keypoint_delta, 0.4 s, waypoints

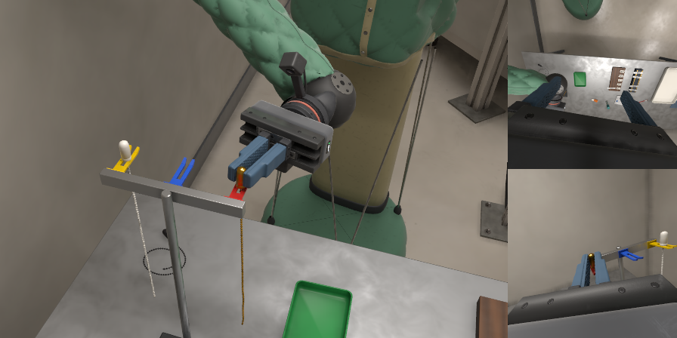R -9 446 471, -54 -10 -84, -84 0 54, 10. L 261 286 683, 0 100 0, 89 0 -45, 110. Camera 834, 0 68 73, 100 -1 0

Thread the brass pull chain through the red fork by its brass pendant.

R500501500518500488481500512 L500500500500500500500500500
